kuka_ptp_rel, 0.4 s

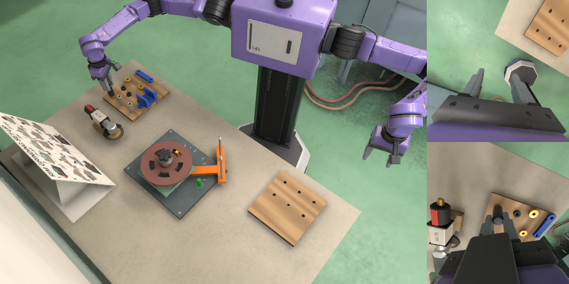R joints 147 99 35 89 46 112 -147, 402 -603 909, 0 0 -100, -97 -24 0, 25. L joints 117 93 77 113 -39 -130 -112, 401 451 1022, 0 0 -100, 1 -100 0, 59. Torso joints 736. Base. Camera 1121 276 1965, -50 -28 -82, -43 90 -4

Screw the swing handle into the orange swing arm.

R: PTP_REL {A1 -0.41, A2 -0.35, A3 2.94, A4 0.52, A5 -1.71, A6 3.76, A7 -1.65}
R: GRIP(0.2)
L: PTP_REL {A1 0.00, A2 0.06, A3 0.00, A4 0.01, A5 -0.02, A6 0.01, A7 -0.05}
